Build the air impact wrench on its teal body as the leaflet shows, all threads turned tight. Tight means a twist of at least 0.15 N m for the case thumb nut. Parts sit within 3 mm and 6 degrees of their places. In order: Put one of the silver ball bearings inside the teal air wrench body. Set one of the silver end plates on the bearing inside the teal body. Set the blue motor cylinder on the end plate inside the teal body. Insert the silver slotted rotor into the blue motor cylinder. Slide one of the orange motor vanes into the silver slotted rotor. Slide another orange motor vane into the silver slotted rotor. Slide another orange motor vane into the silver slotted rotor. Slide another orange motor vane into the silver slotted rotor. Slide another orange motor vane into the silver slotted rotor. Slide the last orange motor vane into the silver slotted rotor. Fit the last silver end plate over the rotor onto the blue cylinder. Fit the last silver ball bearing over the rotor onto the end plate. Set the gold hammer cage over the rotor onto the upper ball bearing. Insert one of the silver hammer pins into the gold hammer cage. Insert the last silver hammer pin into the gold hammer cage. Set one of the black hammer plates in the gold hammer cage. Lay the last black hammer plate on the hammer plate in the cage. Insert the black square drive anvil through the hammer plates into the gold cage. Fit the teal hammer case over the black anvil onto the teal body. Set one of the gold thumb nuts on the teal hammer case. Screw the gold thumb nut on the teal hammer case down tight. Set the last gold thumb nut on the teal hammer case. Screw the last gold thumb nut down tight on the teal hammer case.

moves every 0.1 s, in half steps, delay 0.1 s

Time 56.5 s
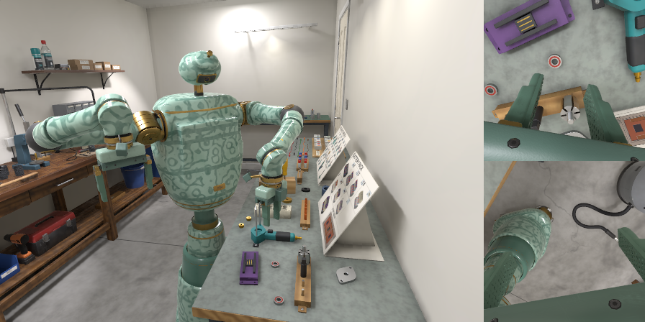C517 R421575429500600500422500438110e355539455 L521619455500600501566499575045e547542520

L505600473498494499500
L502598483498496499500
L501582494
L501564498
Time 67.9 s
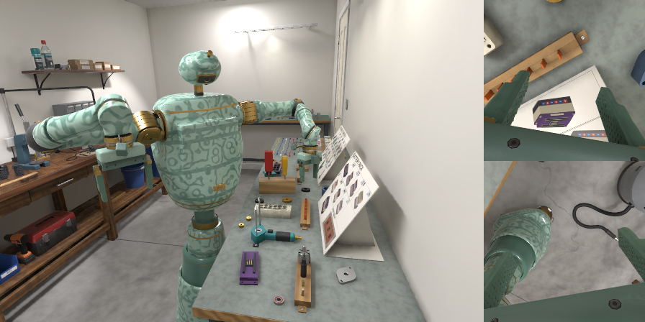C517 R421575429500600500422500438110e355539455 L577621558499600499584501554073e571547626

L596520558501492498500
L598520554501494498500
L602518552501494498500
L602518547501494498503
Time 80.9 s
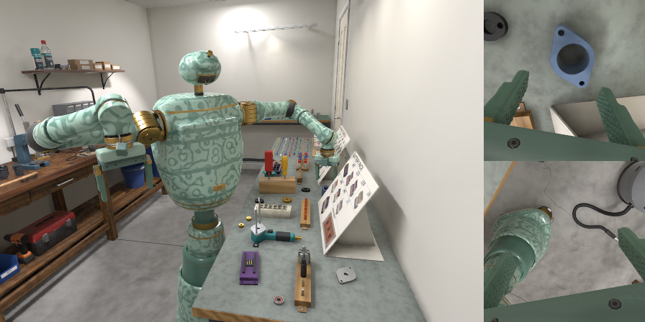C517 R421575429500600500422500438110e355539455 L603633581500600500584500446075e565548636

L513532505
L504510500
hold
hold
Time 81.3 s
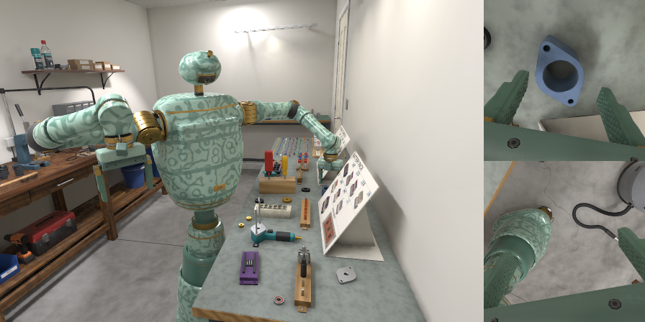C517 R421575429500600500422500438110e355539455 L606639582500600500585500447075e567549633

hold
hold
L498500499
hold
L498498499
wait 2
L496522503
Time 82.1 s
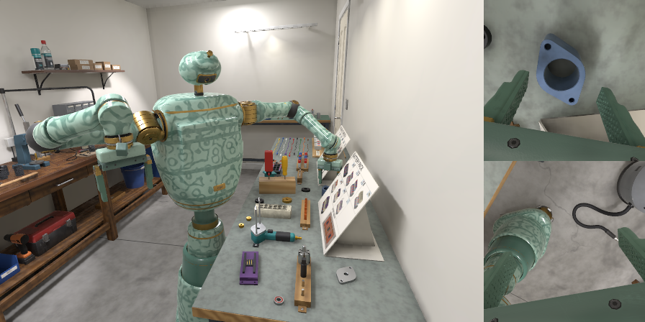C517 R421575429500600500422500438110e355539455 L605639582500600500585500447075e567549633

L495542506499500502500
L495548504
L496540503
L497522501
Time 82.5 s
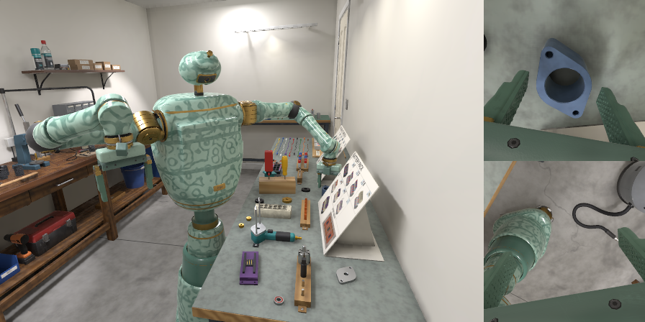C517 R421575429500600500422500438110e355539455 L605646583499600500585500447075e569549630

L500506500
hold
L500500500500500500460
L500498500500500500460
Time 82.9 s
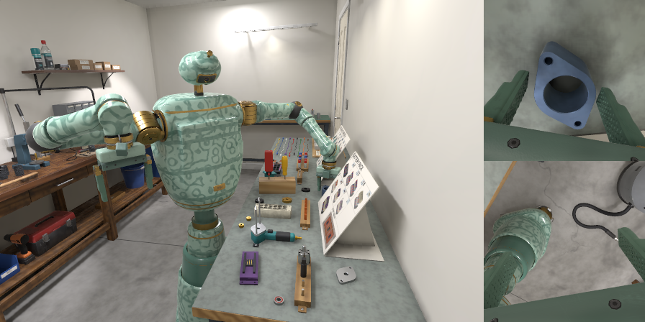C517 R421575429500600500422500438110e355539455 L605649583500600500585500447075e570550629

L500498500500500500460
L500498500500500500490
L500496500500500500490
L500486500500500500490
L500474500
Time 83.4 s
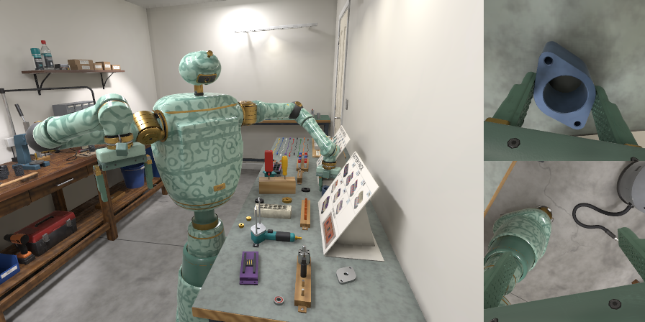C517 R421575429500600500422500438110e355539455 L605649583499600500585500447058e570550628

L500466500
L500464500
L498476499
L500488500
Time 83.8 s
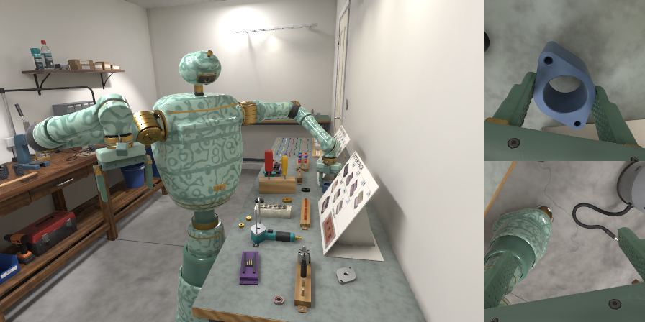C517 R421575429500600500422500438110e355539455 L605643583499600500585500447058e568549631

hold
hold
L498472499
L496444498
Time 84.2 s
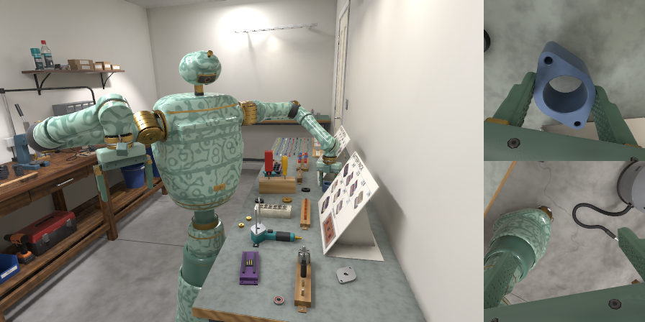C517 R421575429500600500422500438110e355539455 L605642583499600500585501447058e568549632

L488420492
L477416479501502498500
L456434455500504500500
L436456436500506500500
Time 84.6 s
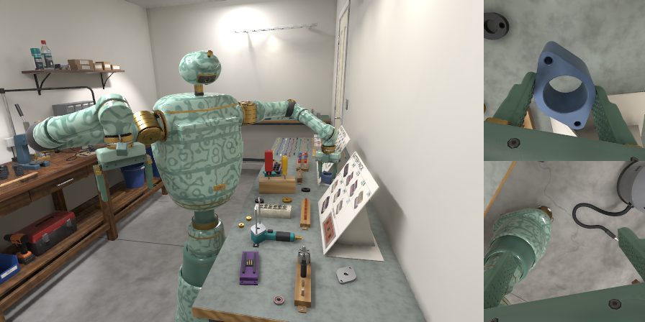C517 R421575429500600500422500438110e355539455 L601626580500600500584500446058e564548637

L424472425500506500500
L422476424499506502500
L422476424499508502500
L423476427499508502500
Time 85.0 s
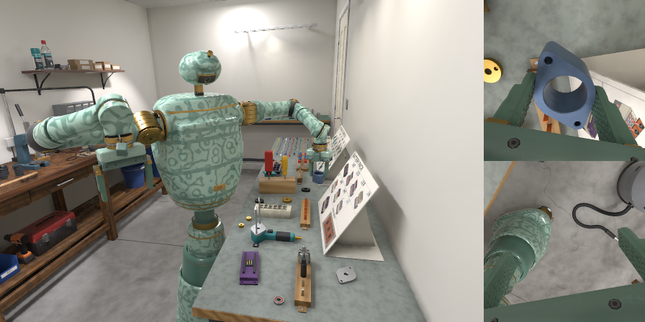C517 R421575429500600500422500438110e355539455 L586621564500600500582500442058e567547633

L422478424499506502500
L424478425500506500500e541490433
L425476428500506500500e539484423
L425474428497506501500
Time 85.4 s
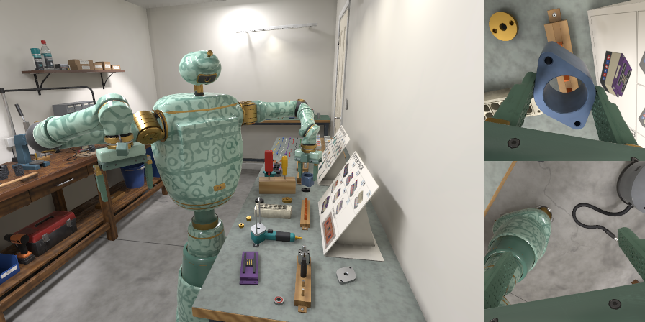C517 R421575429500600500422500438110e355539455 L570617548500600500579500438058e574547621

L423478427499508502500
L424476425499508502500
L425476426500506500500
L425476428500506500500
